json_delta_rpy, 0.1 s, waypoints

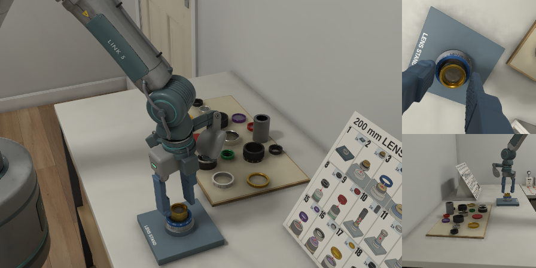R 460 -284 89, 11 3 -99, 97 19 11, 47. Base. Camera 172 -1038 757, 33 78 -53, 92 -40 0

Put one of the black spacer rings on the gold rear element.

{"arm": {"position": {"x": 39.1, "y": 76.1, "z": 17.0}, "rotation": {"roll": -0.4, "pitch": 0.1, "yaw": 0.1}}, "base": {"forward": 0.2, "left": -0.1, "turn_left": 0.0}}
